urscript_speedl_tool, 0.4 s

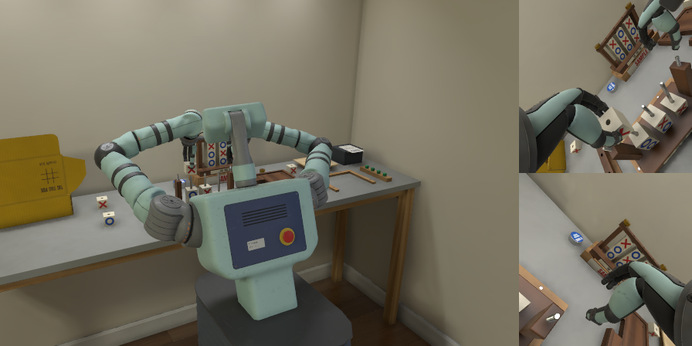R -95 575 1700, 0 100 0, -46 0 89, 48, tips 13 9 105, 18 69 106, 4 69 105. L -244 528 1550, 0 100 0, 37 0 -93, 34, tips 13 -16 104, 18 -61 105, 3 -62 105. Base. Camera 1526, 1 34 94, 100 -2 0

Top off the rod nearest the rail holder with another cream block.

speedl(in_tool([0.000, 0.000, 0.000, 0.00, 0.00, 0.00]), a=5) # right
rq_move(104) # right
set_thumb([0.000, 0.000, 0.000]) # right
set_index([0.000, 0.000, 0.000]) # right
set_middle([0.000, 0.000, 0.000]) # right
speedl(in_tool([0.000, 0.000, 0.009, 0.00, 0.00, 0.01]), a=5) # left
rq_move(195) # left
set_thumb([0.000, 0.000, 0.000]) # left
set_index([0.000, 0.000, 0.000]) # left
set_middle([0.000, 0.000, 0.000]) # left
set_base([0.000, 0.000, 0.000])
